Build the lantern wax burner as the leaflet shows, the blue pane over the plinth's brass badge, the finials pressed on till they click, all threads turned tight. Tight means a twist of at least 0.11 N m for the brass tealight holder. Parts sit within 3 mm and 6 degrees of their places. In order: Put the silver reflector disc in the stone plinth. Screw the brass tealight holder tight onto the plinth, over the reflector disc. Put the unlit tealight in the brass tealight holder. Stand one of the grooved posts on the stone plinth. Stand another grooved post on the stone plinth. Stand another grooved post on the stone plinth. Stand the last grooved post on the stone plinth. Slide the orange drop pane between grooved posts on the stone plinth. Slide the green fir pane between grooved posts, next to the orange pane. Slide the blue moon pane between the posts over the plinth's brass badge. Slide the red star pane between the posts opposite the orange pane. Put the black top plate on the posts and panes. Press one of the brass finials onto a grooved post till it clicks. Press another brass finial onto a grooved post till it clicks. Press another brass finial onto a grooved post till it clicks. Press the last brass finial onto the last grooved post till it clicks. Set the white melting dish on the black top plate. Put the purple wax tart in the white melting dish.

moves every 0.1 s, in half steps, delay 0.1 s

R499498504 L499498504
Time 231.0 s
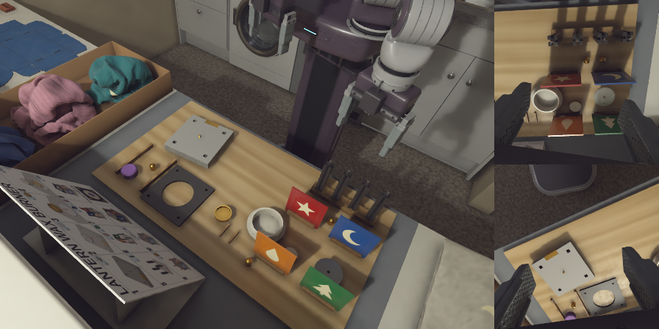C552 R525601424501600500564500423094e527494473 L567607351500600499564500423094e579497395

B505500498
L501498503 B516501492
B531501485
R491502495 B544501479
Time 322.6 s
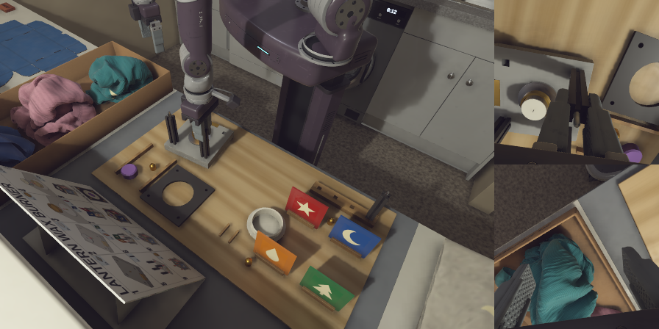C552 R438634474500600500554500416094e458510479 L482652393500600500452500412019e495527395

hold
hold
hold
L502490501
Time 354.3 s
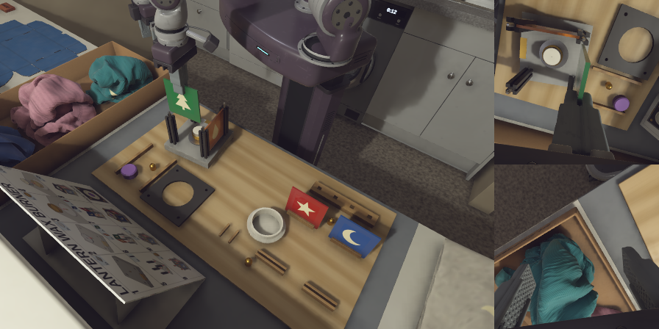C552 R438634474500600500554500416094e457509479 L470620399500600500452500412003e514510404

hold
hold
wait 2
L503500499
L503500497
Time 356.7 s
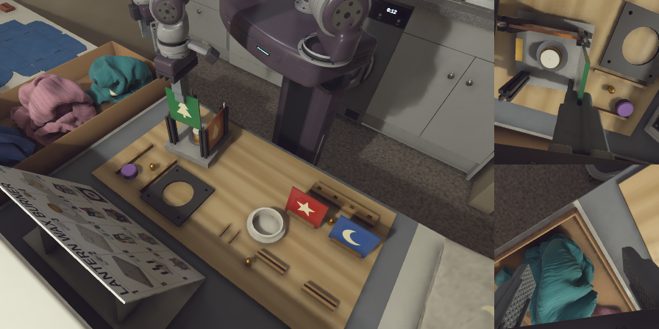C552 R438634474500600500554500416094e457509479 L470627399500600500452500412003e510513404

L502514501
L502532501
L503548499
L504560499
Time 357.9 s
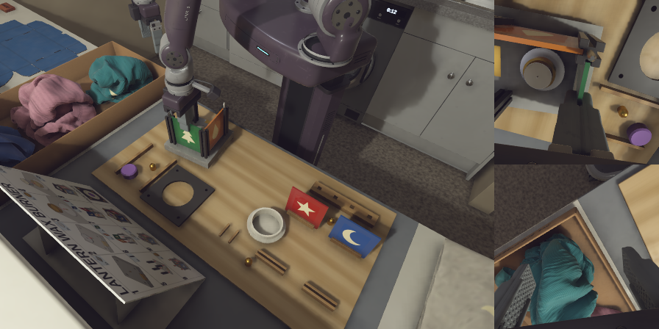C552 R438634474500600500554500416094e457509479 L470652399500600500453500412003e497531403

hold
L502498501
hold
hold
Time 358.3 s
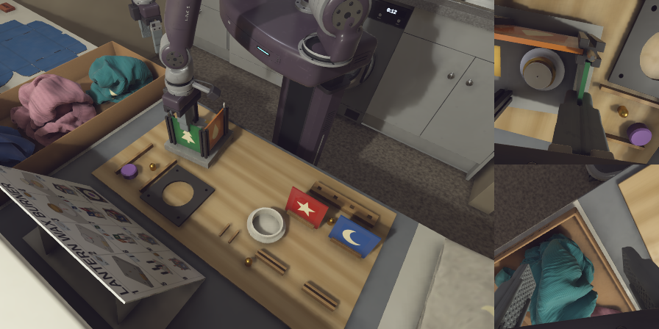C552 R438634474500600500554500416094e457509479 L470652399500600500452500412003e497531403

hold
L503500499500500500517
hold
hold
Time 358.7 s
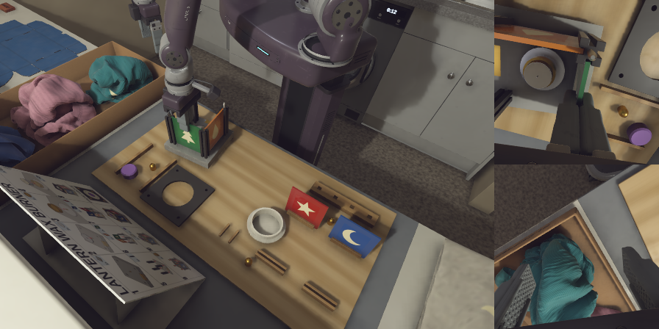C552 R438634474500600500554500416094e457509479 L470652399500600500453500412019e497531403

hold
L502492501
L504478501
L504464499
L503452499
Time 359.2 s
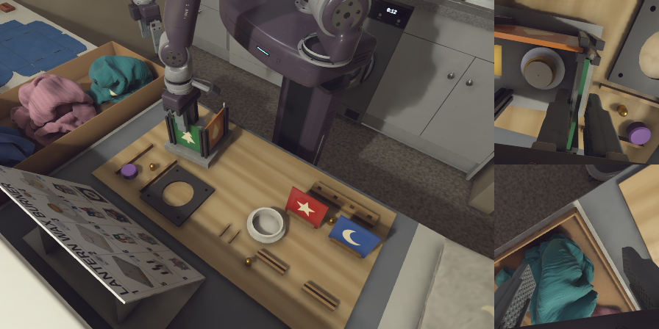C552 R438634474500600500554500416094e457509479 L470651399500600500453500412020e498529403

L508448496
L520458486
L542470471
L568480452500502500500
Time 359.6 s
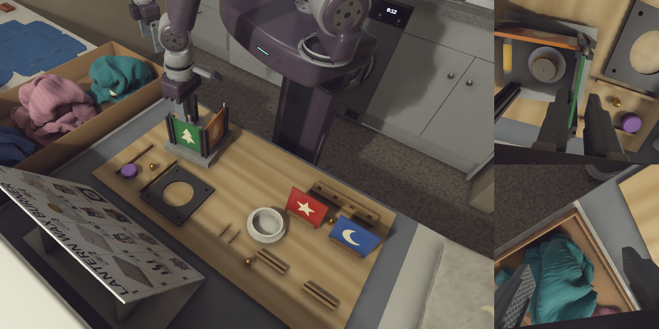C552 R438634474501600500554500416094e457509479 L472640398500600500452500412020e504521402

L588486438500504500500
L600492430
L605496427501502498500
L607500428501504498500
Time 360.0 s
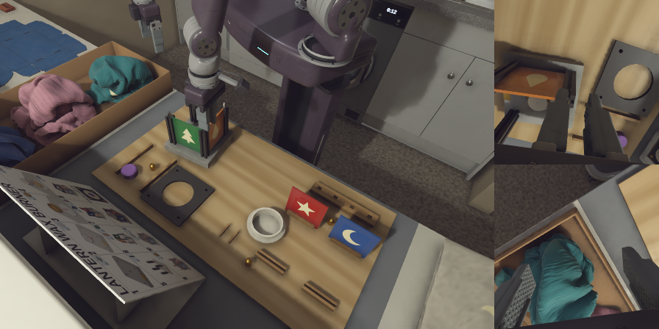C552 R438634474501600500554500416094e457509479 L489637386499600500451500413020e514515394

L605502427498504499500
L605504427498504499500
L605506427498506499500
L607508428
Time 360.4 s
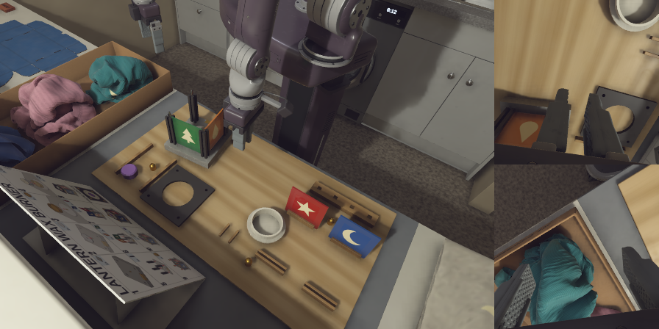C552 R438634474501600500554500416094e457509479 L511638370499600501448500414020e526513382

L605508427497504497506
L605510427497506497500
L606512425499506497500
L606510425499504497500
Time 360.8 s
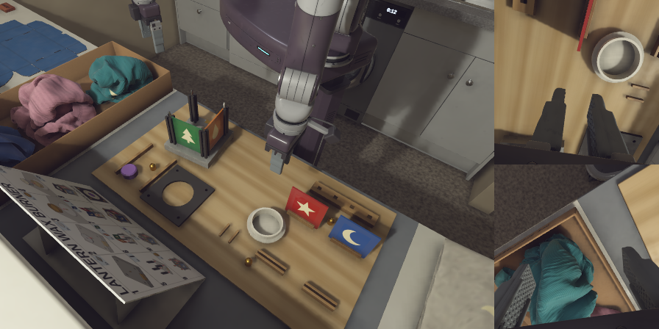C552 R439634474500600500554500416094e457509479 L533640354499600501445500417026e540515370

L606512425499504497500
L606514425497504497500
L605516427497504497500
L605516427
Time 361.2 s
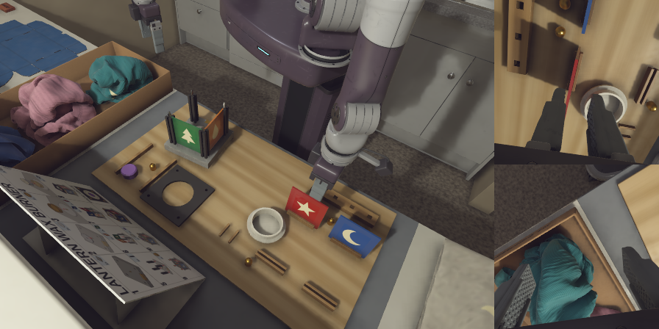C552 R439634474500600500554500416094e457509479 L552642341499600501442500418026e556519360

L598518433499502497500
L582520443499502497500
L562518457
L534512476
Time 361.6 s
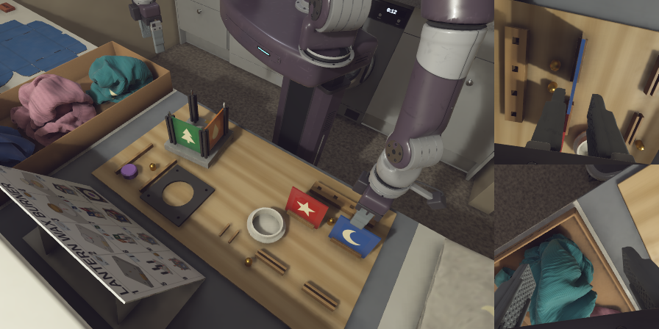C552 R439634474500600500554500416094e457509479 L575646325499600501441500420026e569526353

L514506490
hold
L502498501498502499500
hold
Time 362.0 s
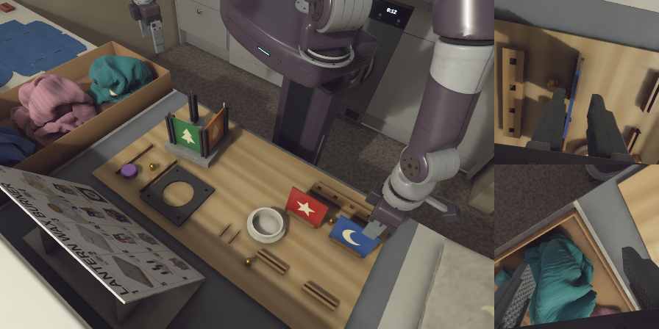C552 R439634474500600500554500416094e457509479 L580648321500600501441500420026e572529351

hold
L493504508
L484512514
L481522517
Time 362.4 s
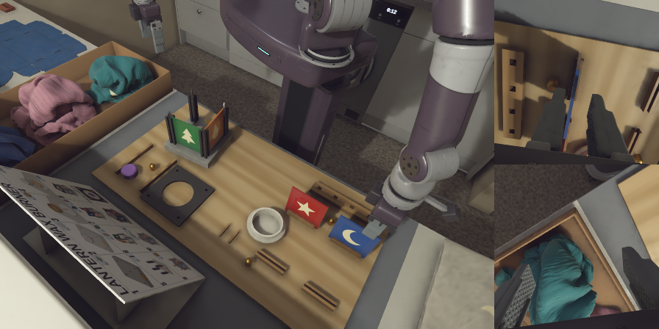C552 R439634474500600500554500416094e457509479 L579649322500600500440500420026e572529351

L484530514
L490532509
L496530505
L499520502
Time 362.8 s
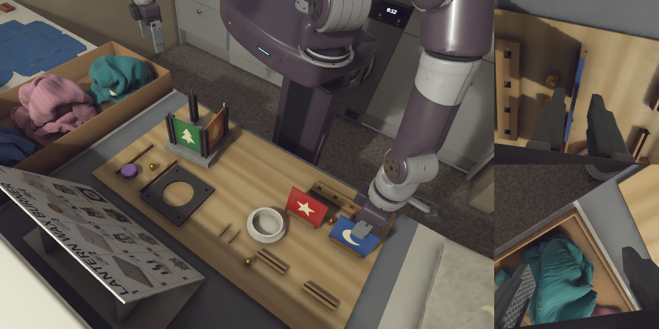C552 R439634474500600500554500416094e457509479 L576655324500600500440500420026e570533349

L501512503
hold
L499500502500500500474
hold
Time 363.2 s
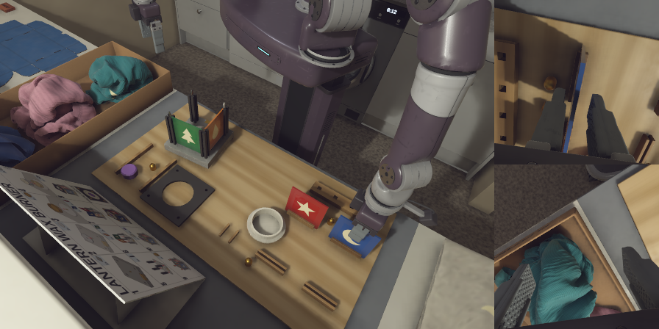C552 R439634474500600500554500416094e457509479 L576658324500600500440500420026e571536348

hold
hold
L501494503
L501472503
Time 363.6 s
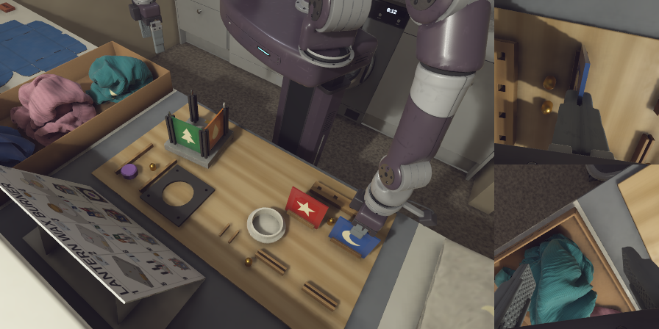C552 R439634474500600500554500416094e457509479 L576658324500600500440500420003e570536348

L501446503
L494416504
L485398505500498500500
L471396511
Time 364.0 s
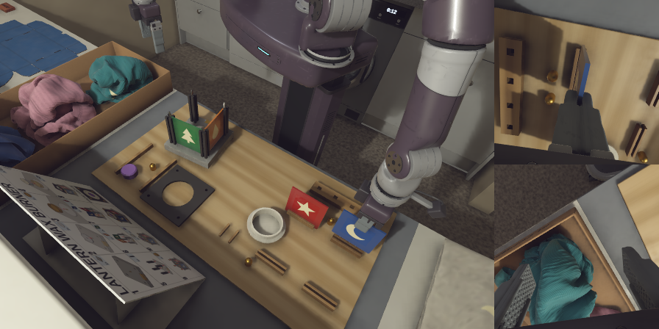C552 R439634474500600500554500416094e457509479 L576651324500600500440500420003e569528353

L457404514502498501500
L441414521502498501500
L426422529502498501500
L411432540502496501500
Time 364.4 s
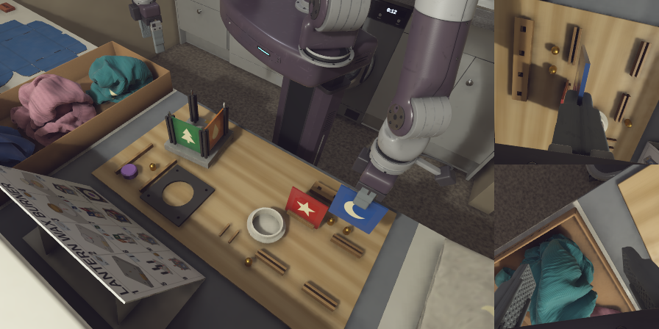C552 R439634474500600500554500416094e457509479 L566627327500600499441500419003e562512365

L401442549
L395454562501496503500
L395464568501496503500
L394472575501496503500
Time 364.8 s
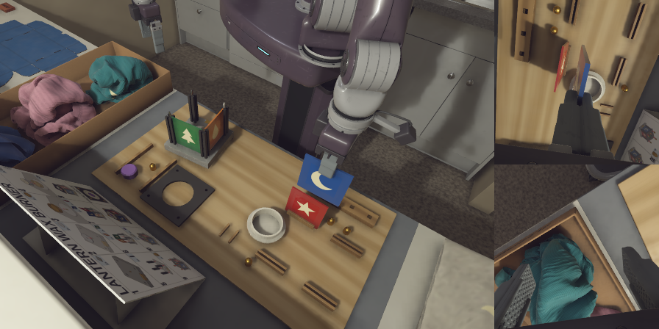C552 R439634474500600500554500416094e457509479 L546615337501600499444500417003e552503379

L396480582501496503500
Re502500501 L400486589503496503500e469480538
L405492593503496503500e469484532
L410498597503496503500e471494532
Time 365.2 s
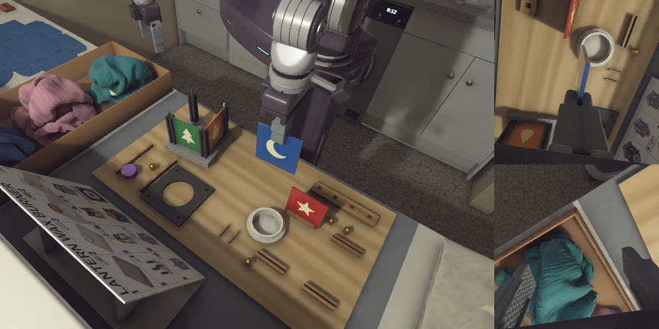C552 R439634474500600500554500416094e458509479 L526611351501600499446499416003e544498390

L416502604503496503500e473500535
L420504609501496503500
L426506611501496503500
L431510615504496501500
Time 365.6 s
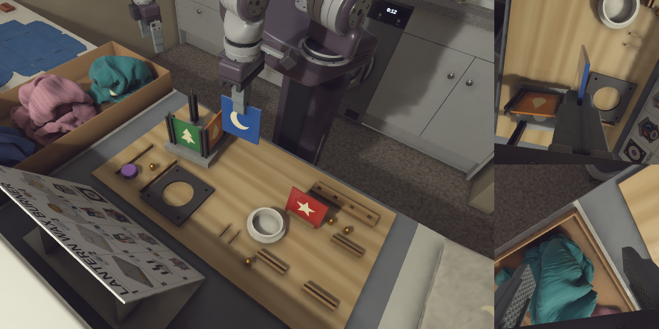C552 R439634474500600500554500416094e457509479 L504611375501600498449499414003e538497398

L438514618506496502500
L446516621
L451518623503498503500
L461522620
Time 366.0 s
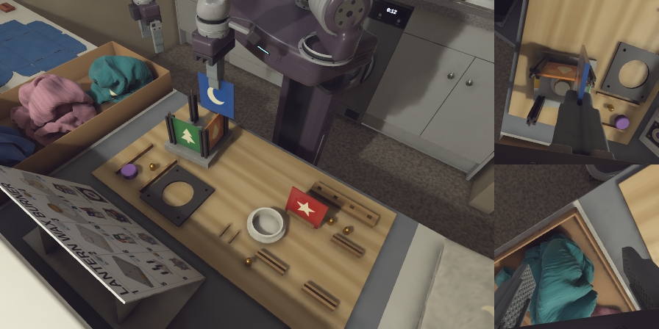C552 R438634474500600500554500416094e457509479 L490614400501600499451499413003e529499406

L471524609504498501500
L484520573
L495516537
L502516513
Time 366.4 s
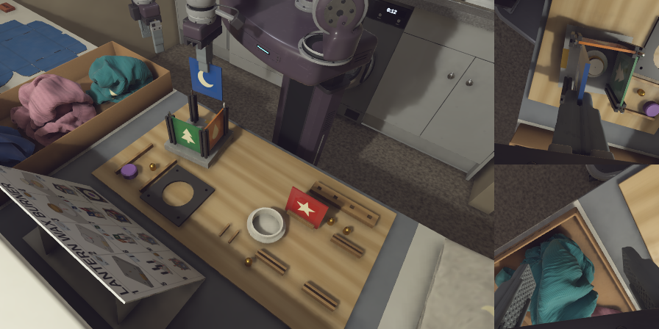C552 R438634475500600500554500416094e457509479 L483619422500600499452499412003e521504415

L501516503
L503510499
hold
L504500501
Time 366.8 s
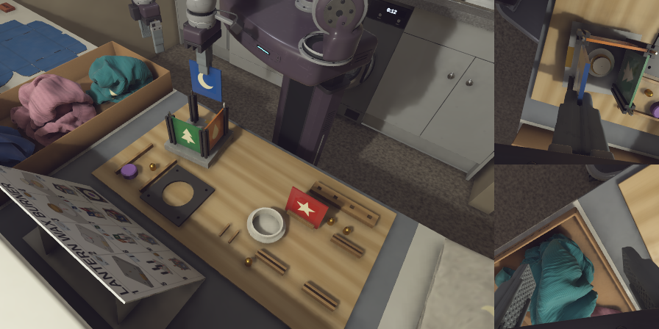C552 R438634474500600500554500416094e457509479 L483622424500600500452500412003e519506417

hold
hold
L503502499
L502506501
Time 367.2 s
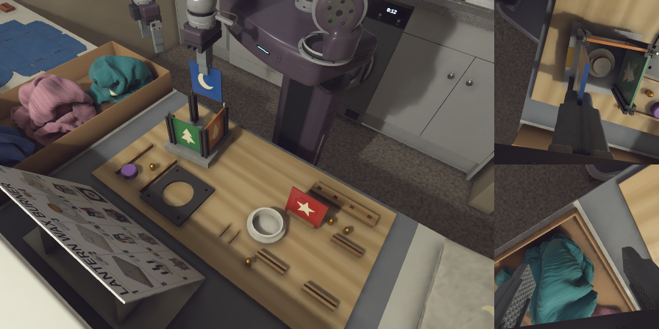C552 R438634474500600500554500416094e457509479 L483622424500600500452500412003e518506417

L502506501500498500500
L502506501
L503508499
L504508499
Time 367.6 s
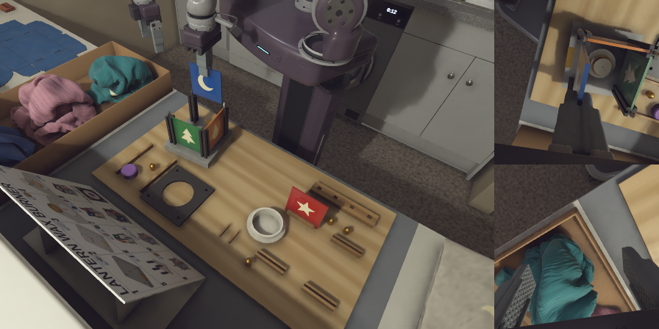C552 R438634474500600500554500416094e457509479 L483624424500600500453500412003e517507417

L503508499
L502508501
L502506501
L503504499
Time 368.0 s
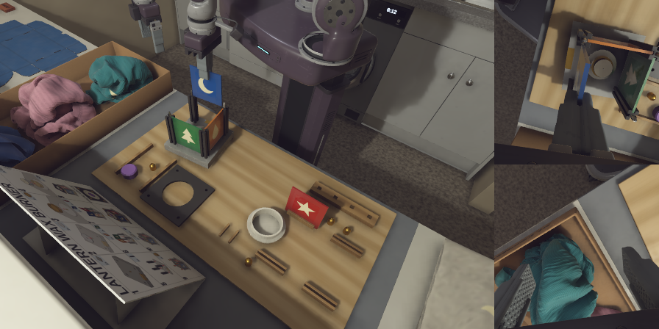C552 R438634474500600500554500416094e457509479 L483626424500600500453500412003e516508417

hold
hold
hold
L504514501
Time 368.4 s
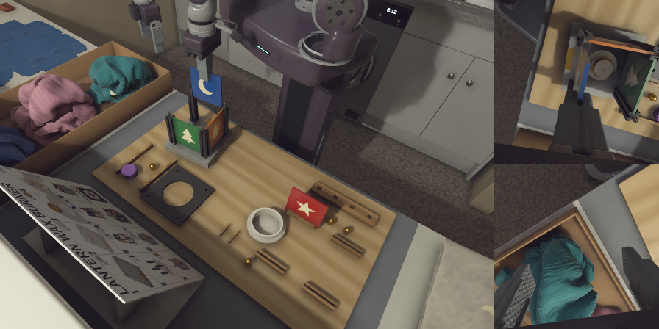C552 R438634474500600500554500416094e457509479 L483627424500600500453500412003e515509417

L504532501
L503548499
L503560499
L503568499
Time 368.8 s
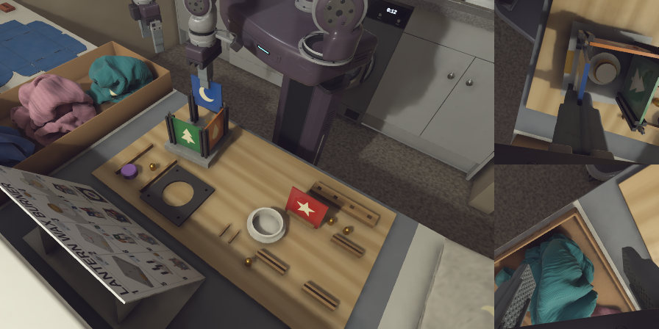C552 R438634474500600500554500416094e457509479 L483635424500600500453500412003e511513418

L504566499
L504556499
L504544501
L502526501
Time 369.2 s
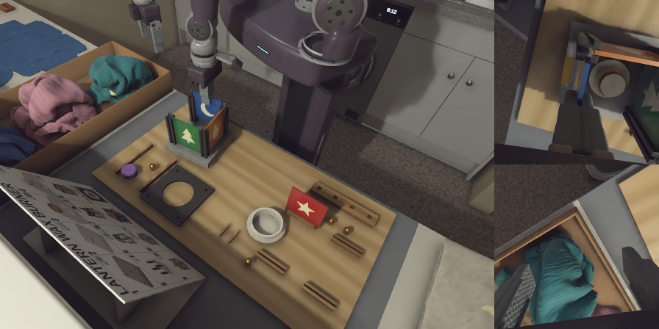C552 R438634474500600500554500416094e457509479 L483649424500600500453500412003e502524420

L504512499
L504504499
hold
hold
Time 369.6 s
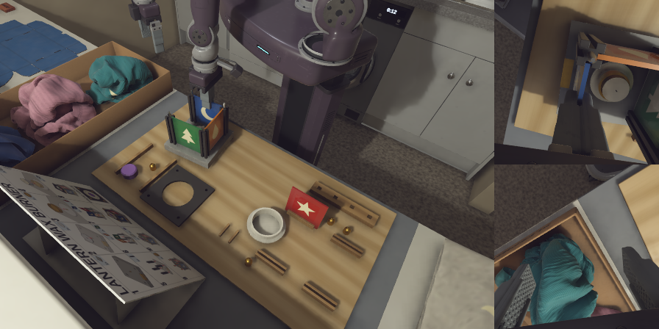C552 R438634474500600500554500416094e457509479 L483652424500600500453500412003e500527420

L502500501500500500517
hold
hold
hold
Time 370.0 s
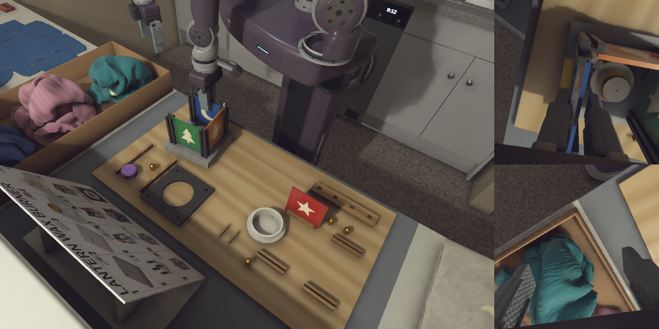C552 R438634474500600500554500416094e457509479 L483652424500600500453500412020e500528421

L503496499
L503484499
L503468499
L504454499
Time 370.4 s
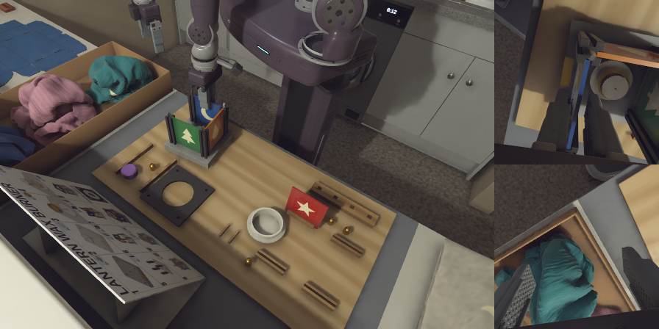C552 R438634474501600500554500416094e457509479 L483650424499600500453500412020e501526420

L505448498
L513456488
L525466473
L546476449500502500500
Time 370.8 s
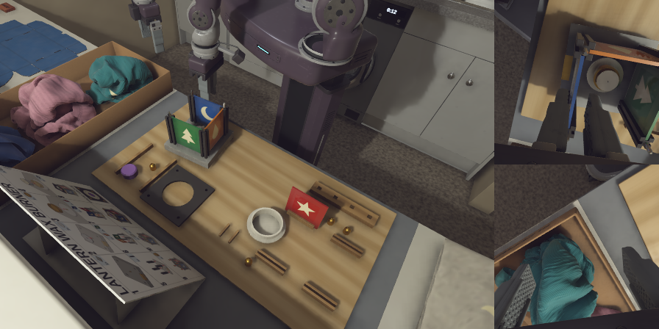C552 R438634475501600500554500416094e457509479 L485640422499600500453500412020e507518419

L565482426500504500500
L577490411500504500500
L584498403498504499500
L587504402498506499500e542496426
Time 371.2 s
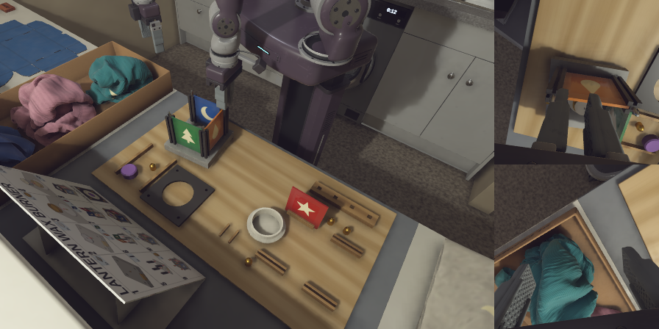C552 R438634474501600500554500416094e457509479 L498637406499600501451500413020e514513408

Re498500499 L587506402501506498506e557504425
Re494498498 L583506405501506498500e578508430
Re492498497 L581506404500506500500e583510436
L586508403500506500500e582514438
